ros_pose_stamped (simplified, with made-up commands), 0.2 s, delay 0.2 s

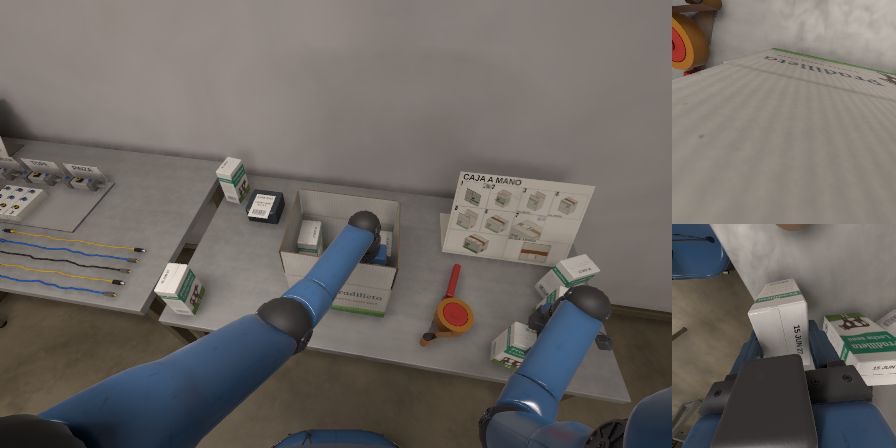R 374 -508 153, 0 0 -100, 92 -38 0, 63. L 561 -102 165, -3 -15 -99, 18 97 -16, 75. Base. Head 0 52. Camera 106 -1 975, 62 0 -78, 0 -100 0
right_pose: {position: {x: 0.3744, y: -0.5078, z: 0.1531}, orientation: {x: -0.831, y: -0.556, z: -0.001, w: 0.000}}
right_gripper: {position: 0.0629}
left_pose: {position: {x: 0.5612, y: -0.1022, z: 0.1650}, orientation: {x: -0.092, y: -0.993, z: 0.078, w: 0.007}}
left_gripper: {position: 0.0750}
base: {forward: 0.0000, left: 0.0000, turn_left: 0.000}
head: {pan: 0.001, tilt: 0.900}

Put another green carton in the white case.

right_pose: {position: {x: 0.4050, y: -0.4876, z: 0.2252}, orientation: {x: -0.814, y: -0.580, z: -0.019, w: -0.023}}
right_gripper: {position: 0.0529}
left_pose: {position: {x: 0.5768, y: -0.0844, z: 0.2239}, orientation: {x: -0.083, y: -0.994, z: 0.077, w: 0.006}}
left_gripper: {position: 0.0749}
base: {forward: 0.0001, left: 0.0001, turn_left: 0.000}
